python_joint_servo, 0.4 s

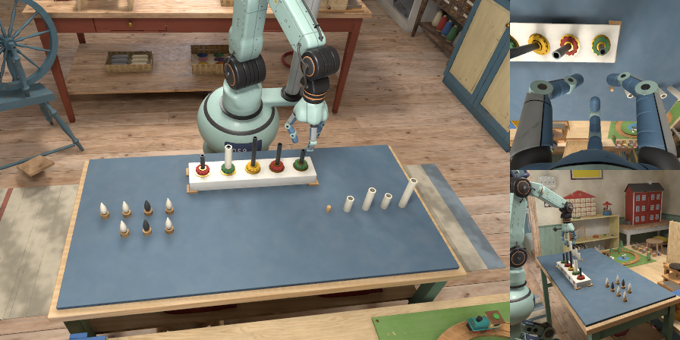R joints -21 -4 113 -4 61 -38, 342 127 188, 0 1 -100, 49 87 1, 41, tips 0 -28 146, 25 14 146, -24 14 146. Torso joints 162. Base. Camera 1190 -202 913, -71 16 -69, 16 99 6
arm.servo_j([-0.367, -0.072, 1.971, -0.075, 1.056, -0.656])
arm.gripper.move(0.041)
arm.move_thumb(0.000, -0.028, 0.146)
arm.move_index(0.025, 0.014, 0.146)
arm.move_middle(-0.024, 0.014, 0.146)
torso.move(0.162)
base.move(0.000, 0.000, 0.000)

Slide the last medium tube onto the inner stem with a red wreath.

arm.servo_j([-0.514, 0.184, 1.677, -0.103, 1.108, -0.492])
arm.gripper.move(0.028)
arm.move_thumb(0.000, -0.026, 0.146)
arm.move_index(0.021, 0.012, 0.146)
arm.move_middle(-0.020, 0.012, 0.146)
